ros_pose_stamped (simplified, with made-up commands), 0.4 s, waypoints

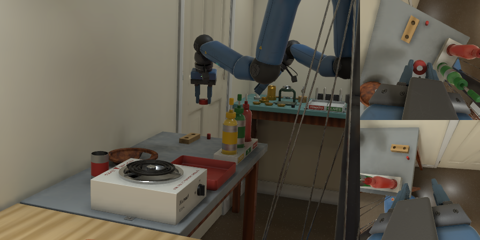R 416 -262 210, 51 30 -81, 50 -87 -1, 60. L 489 50 198, 13 -23 -97, -88 -47 0, 35. Base. Camera -582 1660 521, 58 -79 -21, -80 -60 2
right_pose: {position: {x: 0.4162, y: -0.2621, z: 0.2101}, orientation: {x: -0.919, y: -0.242, z: -0.300, w: 0.085}}
right_gripper: {position: 0.0595}
left_pose: {position: {x: 0.4895, y: 0.0498, z: 0.1982}, orientation: {x: 0.849, y: -0.512, z: 0.114, w: 0.066}}
left_gripper: {position: 0.0347}
base: {forward: 0.0000, left: 0.0000, turn_left: 0.000}

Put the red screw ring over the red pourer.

right_pose: {position: {x: 0.4244, y: -0.2329, z: 0.1595}, orientation: {x: -0.811, y: -0.401, z: -0.378, w: 0.194}}
right_gripper: {position: 0.0676}
left_pose: {position: {x: 0.4400, y: -0.0060, z: 0.2512}, orientation: {x: 0.877, y: -0.463, z: 0.116, w: 0.059}}
left_gripper: {position: 0.0289}
